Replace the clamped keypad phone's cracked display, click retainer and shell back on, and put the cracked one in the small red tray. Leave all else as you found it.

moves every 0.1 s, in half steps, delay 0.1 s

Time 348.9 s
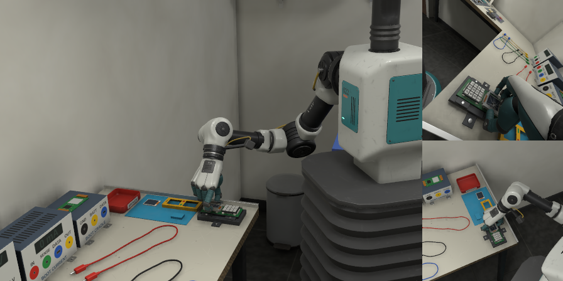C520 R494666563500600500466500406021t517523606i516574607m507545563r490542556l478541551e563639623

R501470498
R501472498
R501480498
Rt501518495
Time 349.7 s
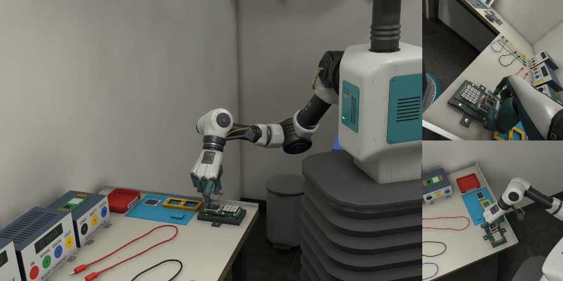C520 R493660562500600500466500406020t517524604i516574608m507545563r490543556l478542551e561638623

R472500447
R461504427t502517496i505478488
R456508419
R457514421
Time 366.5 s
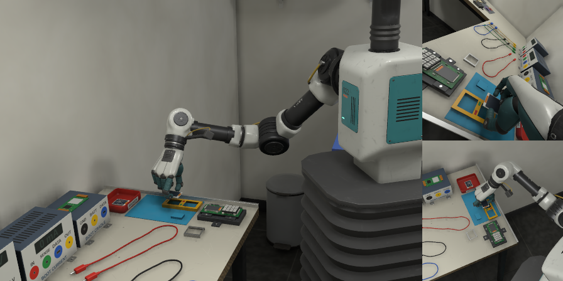C520 R470663574500600501464501407017t517524607i517568608m507544564r490541558l479541553e549636619

R598498452498498499500
R587500459
R571504465500498500500
R547506476
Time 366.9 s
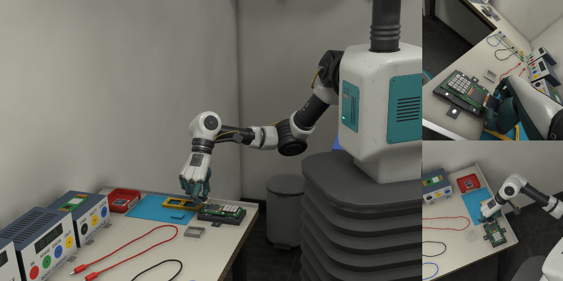C520 R487663566499600500465500407017t517524607i517568608m507544564r490541558l479541553e559638623

R525506487499498497500
R509504495
hold
hold
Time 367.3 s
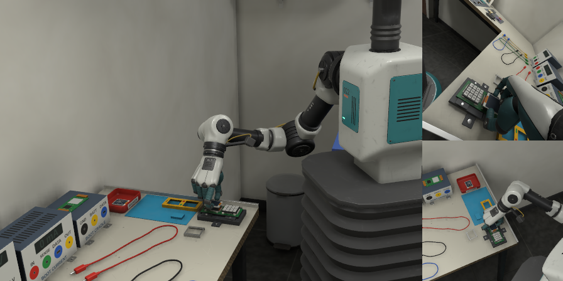C520 R494665563500600500466500406017t517524607i517568608m507544564r490541558l479541553e563639623

hold
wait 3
R499498497
hold
hold
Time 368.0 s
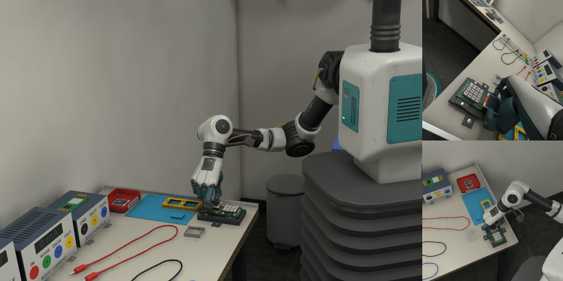C520 R494665562501600500466500406017t517524607i517568608m507544564r490541558l479541553e563640623

hold
R501500498
R501504498502502496500
R501508498
R502510496502502496500
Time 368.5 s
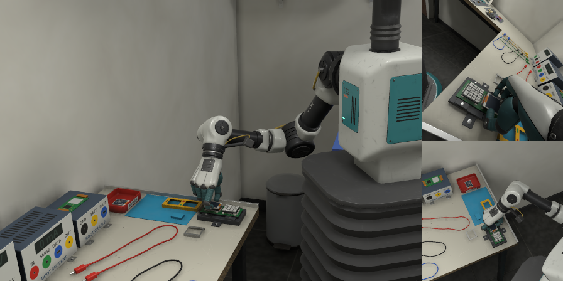C520 R494666562502600500465501406017t517524607i517568608m507544564r490541558l479541553e563640622

R502508496502502496500
R501504498
hold
R501500498
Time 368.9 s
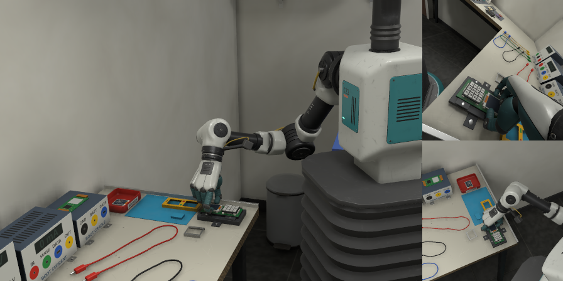C520 R494668562504600501464502407017t517524607i517568608m507544564r490541558l479541553e563641621

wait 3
Rt500502499i500498499
Rt499500500i500499500
Rt500498500i500502500
Rt500495500i500504500
Rt500495500i500505500
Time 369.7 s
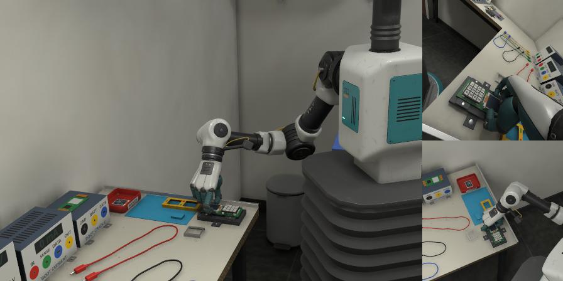C520 R494668562504600501464502407019t517523607i517569607m507544564r490541558l479541553e563641621

Ri499504500m500499503r500500502l500500502
Rm500499506r500500503
Rm500500506r500500504l501497503
R501494498t500501500m500500506r500500504l501498503
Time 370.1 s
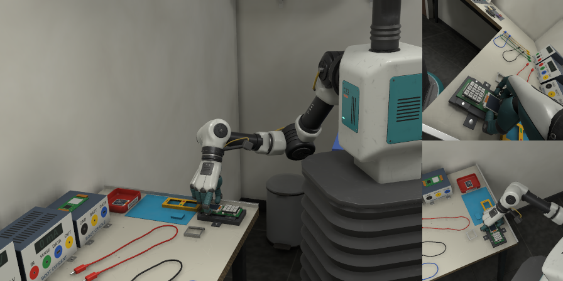C520 R494668562504600501464502407025t517519607i516574607m507543569r490541561l478540555e563641620

R501488498m500500504l500499504
R497482492m500500503r500500502
R491476481500498500500r500500502l500500502
R477476462499496502500t499497500i499504500
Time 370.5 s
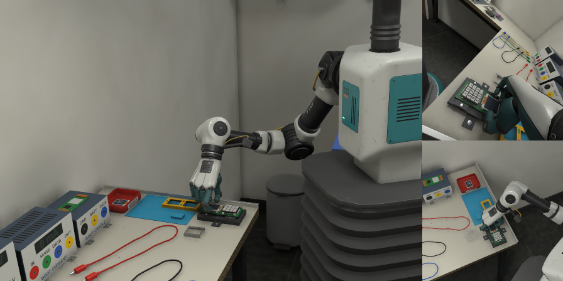C520 R493665561504600501465502407024t517519607i516574607m507544573r490541564l478539559e561641619

R462480441498494504500l501500501
R453488426498494504500r500499501
R451494421500494504500i500501500m500500501
R456498429500494504500t500499500
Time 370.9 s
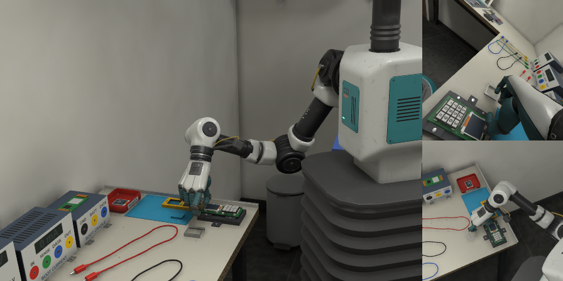C520 R483663547502600500468501405029t516517607i516578607m507544574r490540566l479539560e551647600

R469498450
R484498471
R496496490499500502500
hold
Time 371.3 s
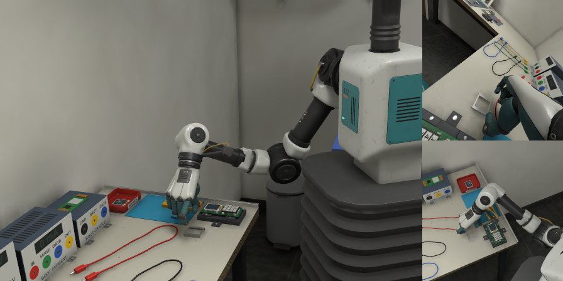C520 R479663540500600500470500405030t516516607i516578607m507544574r490540566l479539560e547647592

hold
hold
hold
R505508498
R510518498
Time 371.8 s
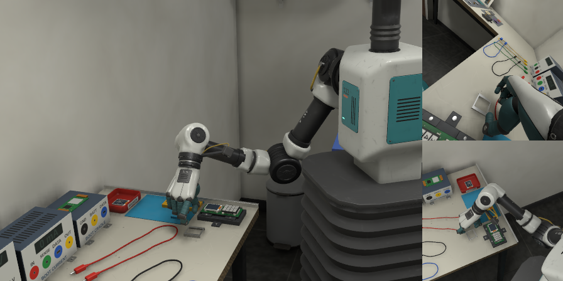C520 R479664540500600500470500405030t516516607i516578607m507544574r490540566l479539560e548647592

R512532497
R510536496
R508536497
R505526498
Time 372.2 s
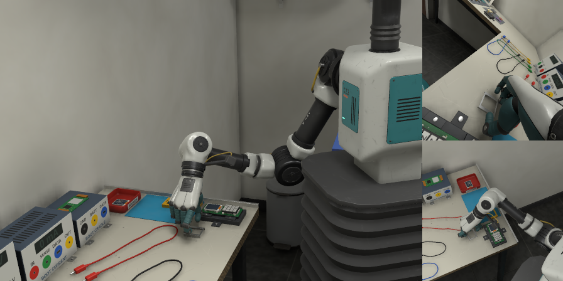C520 R481672540500600500470500405030t516516607i516578607m507544574r490540566l479539560e552649591

R503516499
R503508499
hold
hold
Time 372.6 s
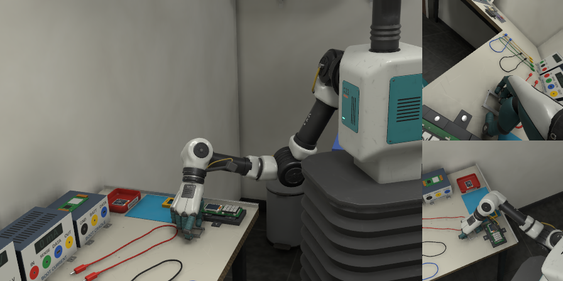C520 R481674540500600500470500405030t516516607i516578607m507544574r490540566l479539560e553650591

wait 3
Rt501505499i501495500
hold
Rt501505500
R501498498t500499500i499500500
Rt500501500i500498500m500500499r500500499l500500499
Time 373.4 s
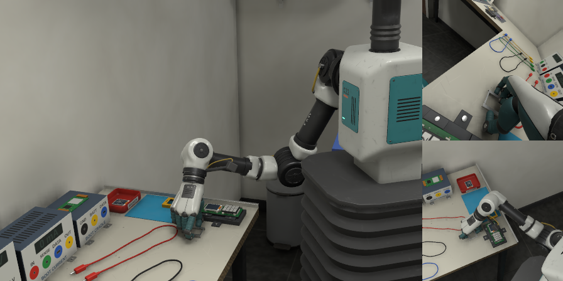C520 R481674540500600500470500405024t517520606i517574607m507544574r490540566l479539560e553650591

Rt500504499i501495499m500500497r500500497l500500497
Rt500506499i501494499
Rm500500497r500500497
Rt500506499i500494498m500500497r500500497l501501498
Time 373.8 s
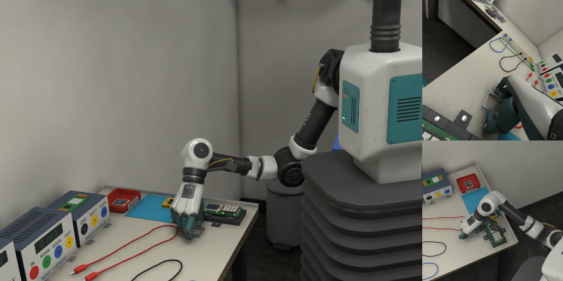C520 R481674540500600500470500405023t516520606i517573607m507544572r490540563l479539557e553650591

Rm500500497l501501498
Rm500500497r500500497l501501498
Rm500500497r500501497l500500498
hold
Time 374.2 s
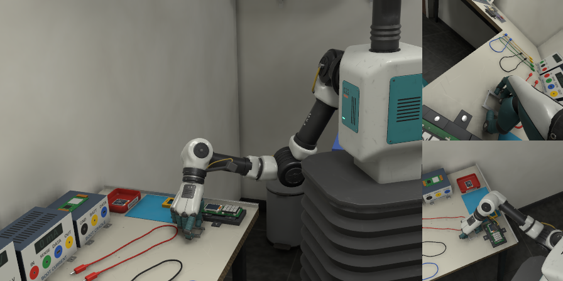C520 R481674540500600500470500405023t516520606i517573607m507544568r490540560l479540554e553650591

R503494499m500500497r500501497l500500498
R503490499
R503478499m500500497r500501498l500501498
R502460501
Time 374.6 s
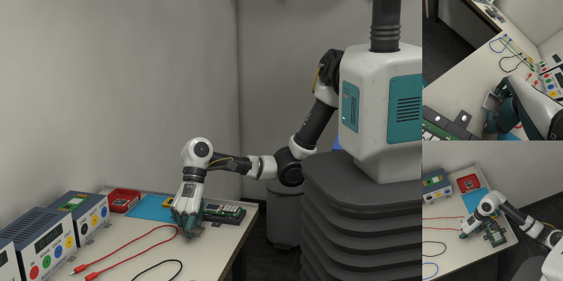C520 R481672540500600500470500405023t516520607i517573607m507544565r490541557l478540552e553650591

R509452515
R521454533500502500500t501506498m500501499r499502499l500501499
R533466555500504500500
R544482575500506500500
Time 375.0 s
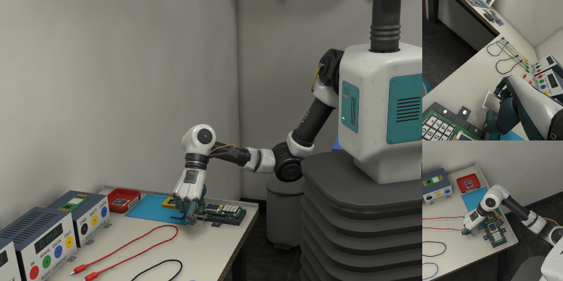C520 R484664547500600500469500405024t517520607i517573607m507545563r490543556l478542551e553647601

R547496579500506500500
R542504570
R530506547501502498500
R515508526501502498500
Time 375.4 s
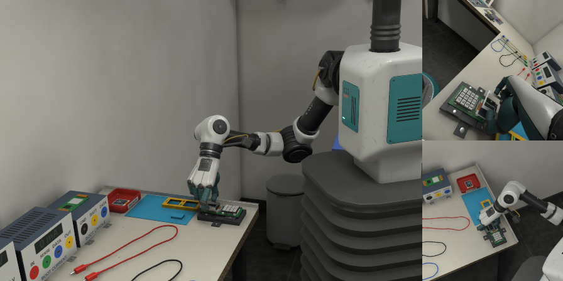C520 R492664560500600500466500406024t517520607i517573607m507545563r490543556l478542551e560642618

R507506509
hold
hold
hold
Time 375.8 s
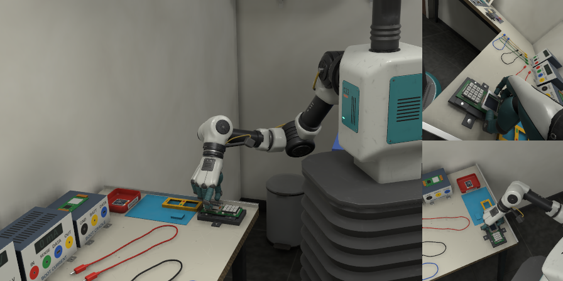C520 R494666563500600500465500406024t517520607i517573607m507545563r490543556l478542551e563640623

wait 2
R499500497503502497500
R499504497506502492500
R498508495507504488500
R498510495507504488500
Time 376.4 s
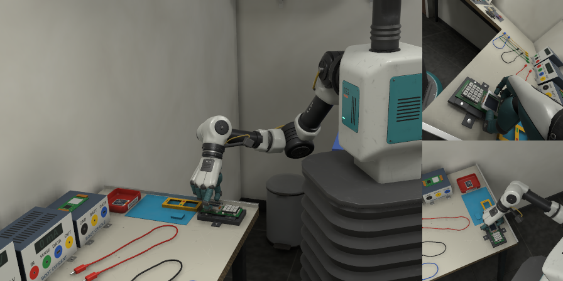C520 R494666563503600502465503407024t517520607i517573607m507545563r490543556l478542551e562640621

R499508497506502492500
R501506498
hold
hold
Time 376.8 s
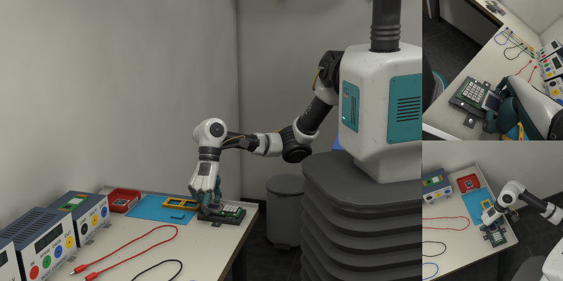C520 R494668563509599505463508407024t517520606i517573607m507545563r490543556l478542551e560642617

hold
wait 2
R501498498
hold
hold
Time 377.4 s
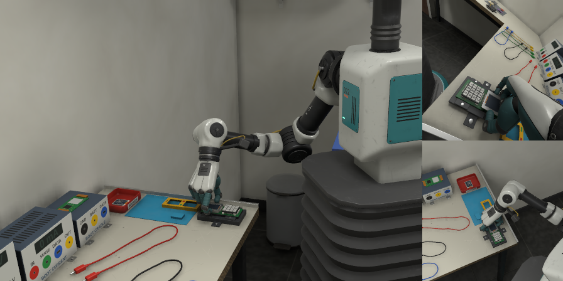C520 R494668563509599505463509407024t517520606i517573607m507545563r490543556l478542551e560642617

hold
R501498498
hold
hold
Rt499506499i501494499
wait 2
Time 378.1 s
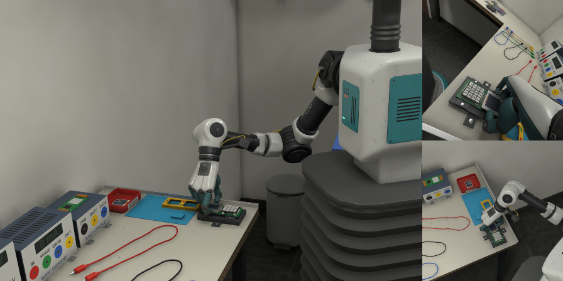C520 R494668563509599505463508407024t517520606i517573607m507545563r490543556l478542551e560642617

R501498498
hold
Rt500505499i501495499
Rt500502499i500498499
Rt500499500i500501500
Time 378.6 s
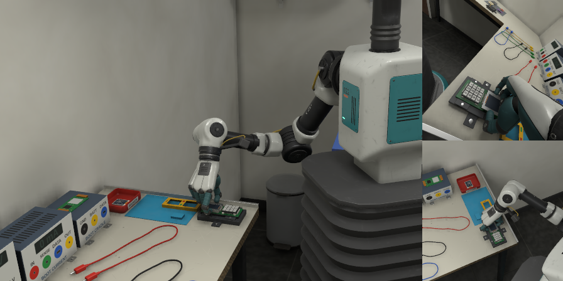C520 R494668563509599505463508407024t516520607i517573608m507545563r490543556l478542551e560642618

Rt499497500i500503500
Rt498496500i499504500
Rt500497500
Rm500499505r500498504l501498504
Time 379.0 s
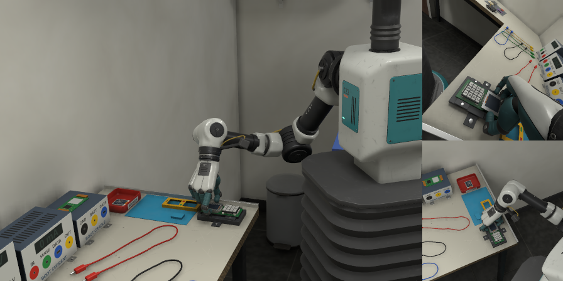C520 R494668563509599505463508407028t515517607i516576608m507545563r490543556l478542551e560642618

R501494498t501500500m500499506l500499503
R502492496m500500506r500498507l501498506
R502488496m500500506r500500504
R501484498498498504500t501504500i501495500m500500506r500499506l501499505
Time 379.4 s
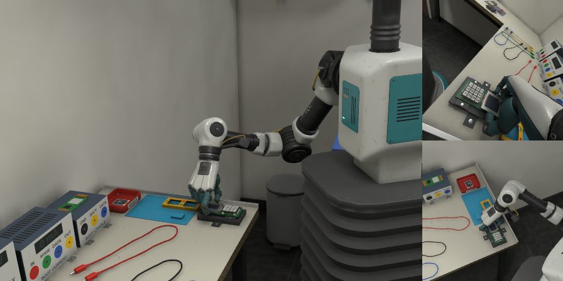C520 R494667562509599505463508407029t516517607i516577608m507544570r490541562l478540556e560642618

R503486499497498507500t501505500
R503492499494498508500i501495500
R504498500494498508500t500503500i500495500
R502500501494498508500t500502500i500495500
